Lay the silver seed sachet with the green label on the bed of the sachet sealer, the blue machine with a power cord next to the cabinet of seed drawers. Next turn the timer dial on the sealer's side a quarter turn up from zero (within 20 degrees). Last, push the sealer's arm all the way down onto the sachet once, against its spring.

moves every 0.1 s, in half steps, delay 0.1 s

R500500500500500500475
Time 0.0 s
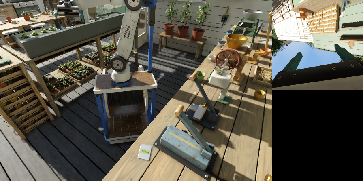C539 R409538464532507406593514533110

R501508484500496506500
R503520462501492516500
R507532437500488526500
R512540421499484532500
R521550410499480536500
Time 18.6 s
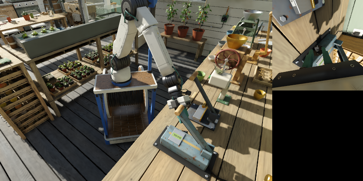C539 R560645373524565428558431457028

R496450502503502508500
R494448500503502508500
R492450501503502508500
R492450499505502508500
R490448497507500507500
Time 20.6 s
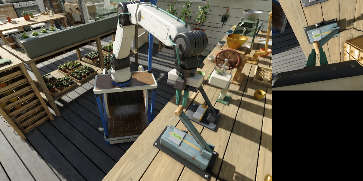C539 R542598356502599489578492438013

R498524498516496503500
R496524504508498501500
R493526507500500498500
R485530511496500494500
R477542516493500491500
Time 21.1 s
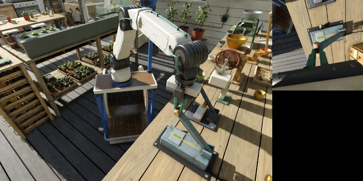C539 R541604356502600498580497440014

R472552520489500487500
R470562523487500483500
R470570521486500481500
R473574518486500481500
R477574516487500483500
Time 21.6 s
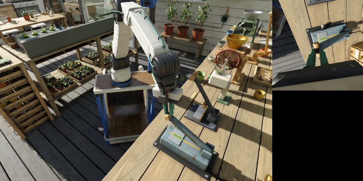C539 R533618362518598487578478441014

R481574514489500485500
R487564509491500487500
R491556507491500489500
R494548504493500491500
R496540502496500494500
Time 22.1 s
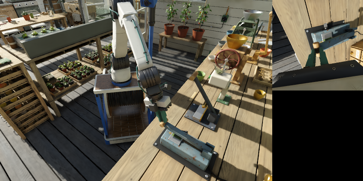C539 R530634365532592476573460445014

R498534502496502496500
R498534502496502496500
R498532502498500494500
R500536500498500496500
R500536500500500500500
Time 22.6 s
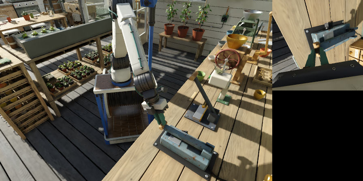C539 R529639365538588471570452447016

hold
hold
hold
hold
hold
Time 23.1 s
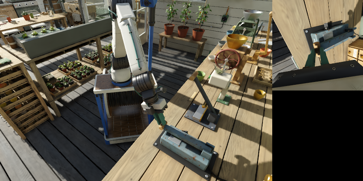C539 R529639365539587470569450448016

R500532500
R500520500507500509500
R502502500511500513500
R504472498514500519500
R508442495516500523500
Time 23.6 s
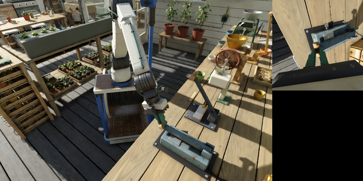C539 R529637365535590474572457445014

R515424491518500525500
R521422484518500527500
R526424480518500525500
R530430477516502523500
R530442477514502521500
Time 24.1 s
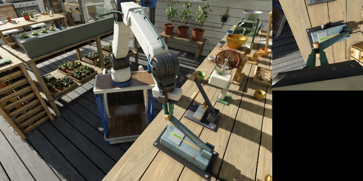C539 R534615361514598490579482441014

R528454480511500517500
R525466482509500513500
R519474486507500511500
R511480491505500508500
R506484496502500504500
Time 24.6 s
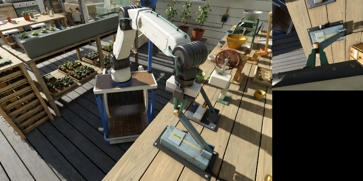C539 R541603356501600499580498440014

R502482498
R500478500
R500484500
hold
hold
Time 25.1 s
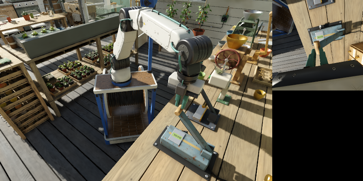C539 R542599356500600500580500440013

hold
R494474504498500496540
R485450511493500491540
R475448518487500483540
R472460520484500479540
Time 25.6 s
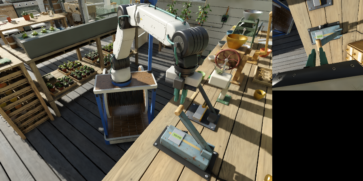C539 R539592357505600496580493440015

R470466523484500479540
R472476520486500481540
R477484518489500483540
R483490513491500487500
R491494507
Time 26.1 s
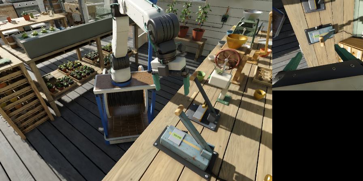C539 R532585363523596483576471442110

R496498502498500498500
hold
hold
hold
hold
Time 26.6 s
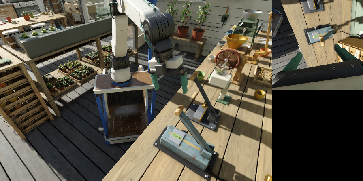C539 R531585363525595481576469443110

hold
hold
hold
hold
hold
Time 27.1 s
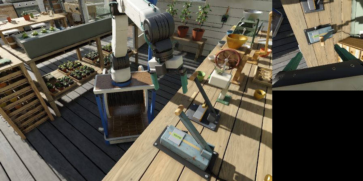C539 R531585363525595481576469443110

done
